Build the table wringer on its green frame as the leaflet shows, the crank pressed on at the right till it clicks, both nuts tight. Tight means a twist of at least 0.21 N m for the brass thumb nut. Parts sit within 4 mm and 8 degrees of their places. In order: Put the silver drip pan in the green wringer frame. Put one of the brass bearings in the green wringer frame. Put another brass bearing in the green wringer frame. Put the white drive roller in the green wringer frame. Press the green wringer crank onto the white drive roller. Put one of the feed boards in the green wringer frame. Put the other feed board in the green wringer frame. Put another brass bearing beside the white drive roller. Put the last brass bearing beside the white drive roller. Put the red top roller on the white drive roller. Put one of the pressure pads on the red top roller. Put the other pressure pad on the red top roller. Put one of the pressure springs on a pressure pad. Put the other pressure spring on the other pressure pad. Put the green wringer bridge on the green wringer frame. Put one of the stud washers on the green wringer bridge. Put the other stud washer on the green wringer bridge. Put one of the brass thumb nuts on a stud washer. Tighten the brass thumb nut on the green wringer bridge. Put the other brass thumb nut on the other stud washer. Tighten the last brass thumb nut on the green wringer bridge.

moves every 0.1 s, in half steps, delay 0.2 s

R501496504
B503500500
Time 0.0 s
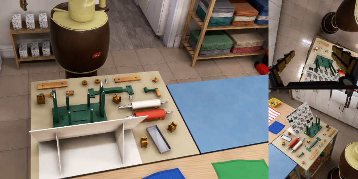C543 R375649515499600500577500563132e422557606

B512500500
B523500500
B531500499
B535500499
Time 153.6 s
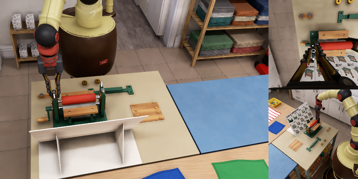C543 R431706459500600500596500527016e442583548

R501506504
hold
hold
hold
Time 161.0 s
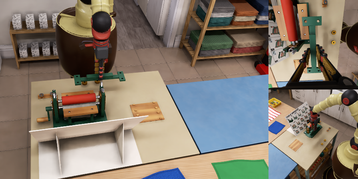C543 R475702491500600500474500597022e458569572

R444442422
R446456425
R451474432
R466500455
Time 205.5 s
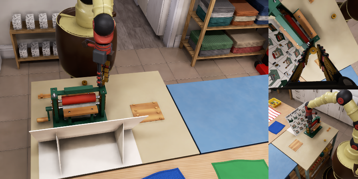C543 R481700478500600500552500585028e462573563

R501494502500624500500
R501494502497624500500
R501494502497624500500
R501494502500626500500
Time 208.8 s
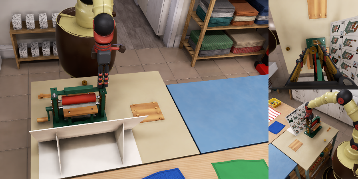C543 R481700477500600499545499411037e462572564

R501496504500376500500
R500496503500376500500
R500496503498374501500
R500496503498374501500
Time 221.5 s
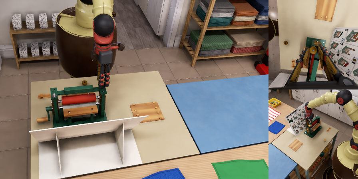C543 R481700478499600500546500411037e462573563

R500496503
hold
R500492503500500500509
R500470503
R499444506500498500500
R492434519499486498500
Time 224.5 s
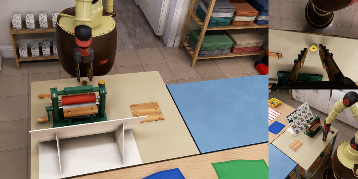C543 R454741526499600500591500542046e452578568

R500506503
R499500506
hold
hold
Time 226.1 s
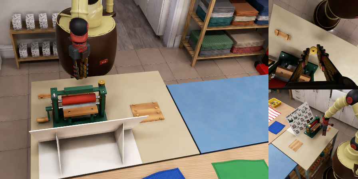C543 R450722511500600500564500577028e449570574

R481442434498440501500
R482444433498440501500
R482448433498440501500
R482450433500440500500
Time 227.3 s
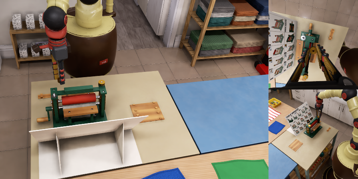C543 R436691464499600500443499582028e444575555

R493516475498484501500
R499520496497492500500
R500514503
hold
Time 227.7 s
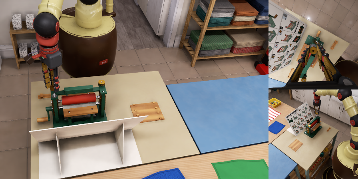C543 R433693453499600500428499570028e443580549

R500500503
hold
hold
R501496504
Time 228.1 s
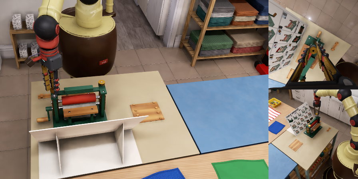C543 R433694453499600499428500569028e443581549

R501498504
R501502504498502501500
R500506503
R500508503
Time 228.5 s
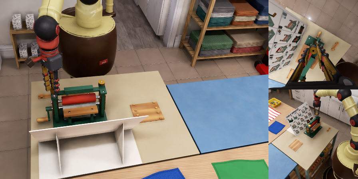C543 R433695453499600499428500569028e443581549

R500508503
R501508504
R501512504
R501510504
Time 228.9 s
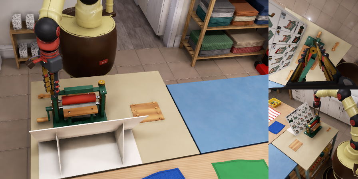C543 R433697453498600499428500570028e443581548

R501504504
R502498503
hold
hold
R502498503499550498500
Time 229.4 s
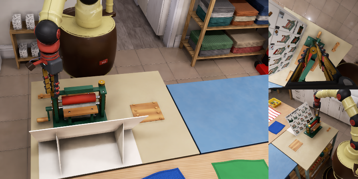C543 R433699453498600499428499570028e443582547

R502498503499598498500
R502498503499622498500
R502498503499624498500
R502498503498626497500
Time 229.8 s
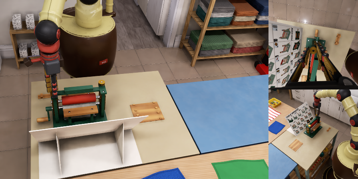C543 R433699453498600500475500597028e443582547

R502498503496626498500
R504498502497626500500
R504498502499626498500
R504498502499626498500
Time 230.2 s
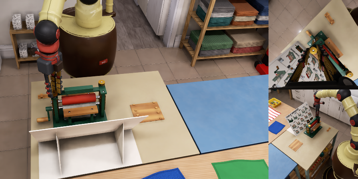C543 R433699453498600499560502580028e443582547

R504498502497626500500
R504498502497624500500
R504498502496624498500
R503496500496626498500
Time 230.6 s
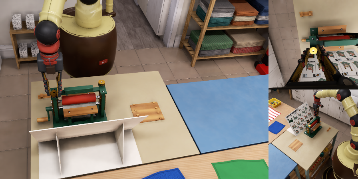C543 R433699453498600500600502503028e443582547

R503496500496626498500
R503496500499626498500
R503496500498626497500
R503496500496626498500
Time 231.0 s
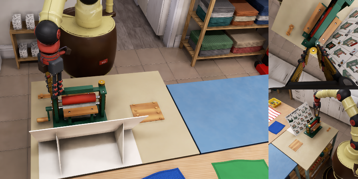C543 R433699453498600500565501424028e443582547

R503496500497624500500
R503496500497624500500
R501496502497626500500
R501496502496626501500
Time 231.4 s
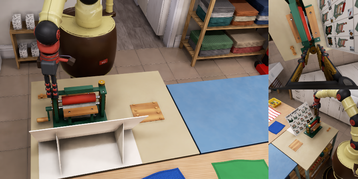C543 R433699453499600500482500402028e443582547

R501496502496626501515
R501496502496626501509
R501496502497618500500
R501496502497576500500
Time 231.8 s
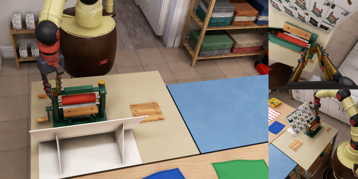C543 R433699453499600500412499453028e443582547

hold
hold
R499494506500500500500
R500496503
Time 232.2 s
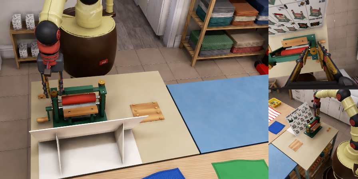C543 R433699453499600499401499485037e443582547

hold
hold
hold
hold
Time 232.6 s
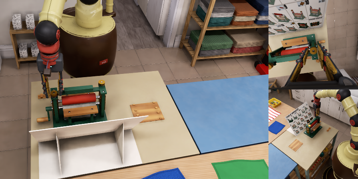C543 R433699453499600500401499485037e443582547

R501496504500450500500
R501496504500400500500
R501496504500378500500
R500496503500376500500
R500496503500376500500
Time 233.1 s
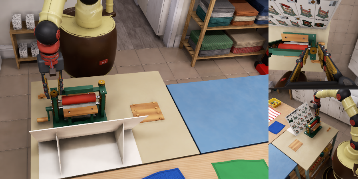C543 R433699453499600499418499443037e443582547

R500496503500376500500
R501496504501376502500
R501496504501376502500
R501496504500376500500
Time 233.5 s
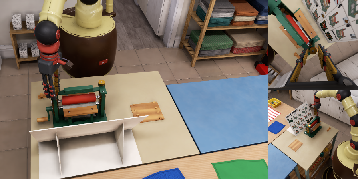C543 R433699453499600499493499400037e443582547

R500496503500376500500
R498496504500376500500
R500496503500376500500
R500496503500376500500
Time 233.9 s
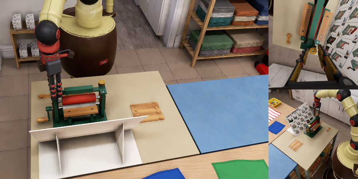C543 R433699453499600499573500432037e443582547

R500496503501376502500
R501496504501376502500
R502496503500376500500
R501496504500376500500
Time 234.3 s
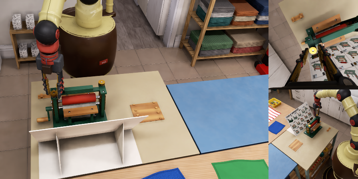C543 R433699453499600500599501515037e443582547

R500496503498376501500
R500498503498376501500
R501496504500376500500
R500496503501376502500
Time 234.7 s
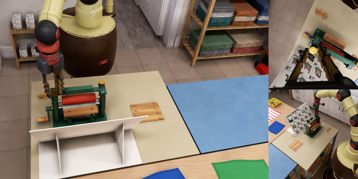C543 R433699453499600499550501586037e443582547

R500496503500376500500
R501496504500376500500
R501496504500376500477
R500496503498374501500
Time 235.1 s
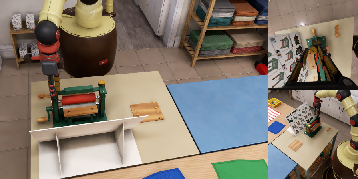C543 R433699453500600500464500593037e442582547

R500496503498384501500
R501496504500426500500
R502496503500470500500
hold
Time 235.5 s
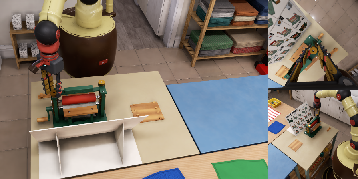C543 R433699453499600499407500536036e443582548

hold
R501496502
hold
hold
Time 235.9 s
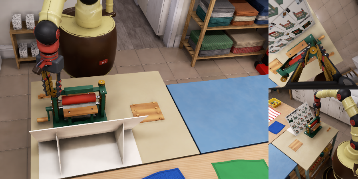C543 R433699454499600499405499530028e443582547

R501496502500552500500
R501496502500602500500
R501496502499624498500
R501496502499626498500
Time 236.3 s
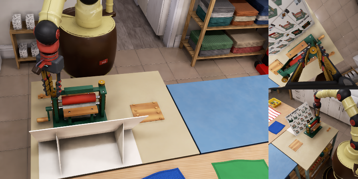C543 R433699454499600500414499551028e443582547

R501496502500626500500
R501496502500624500500
R502496503499624498500
R501496504499626498500
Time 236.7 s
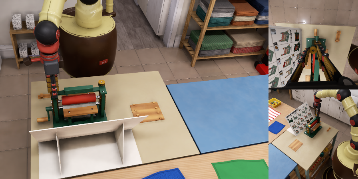C543 R433699453499600500486500599028e443582547

R501496504499626498500
R501496504500624500500
R501496504500624500500
R501494504499624498500
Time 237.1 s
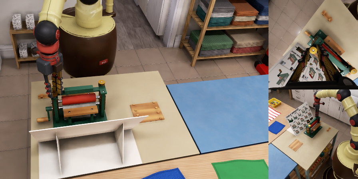C543 R433699453499600500569501573028e443582547

R501494504497624500500
R502494506500624500500
R504494505500626500500
R504494505499626498500
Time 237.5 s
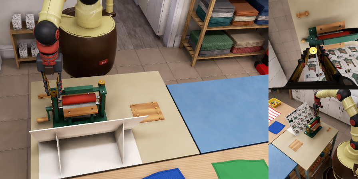C543 R433699453499600499600501492028e443582547

R504494505499624498500
R504494505499624498500
R504494505499624498500
R504494505499624498500
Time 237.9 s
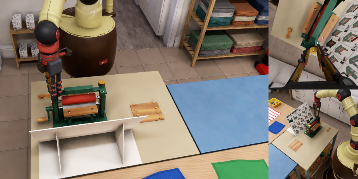C543 R433699453499600499556500417028e443582547

R505494504499624498500
R504494502499624498500
R504494502499624498500
R504494502497626500515
